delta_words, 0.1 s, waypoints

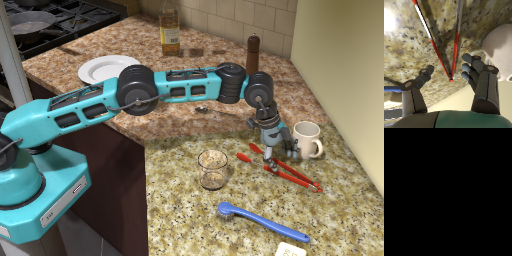R 227 753 857, 33 94 -10, 70 -17 70, 51, tips 0 -34 122, 19 32 123, 0 32 123, -19 32 123. Camera 808, -2 60 80, 100 3 0

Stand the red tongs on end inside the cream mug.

R right 12 down 34 near 4 tipnear 3 ccw 3 tipright 1 open 1t500499500i500500500m500500500r500500500
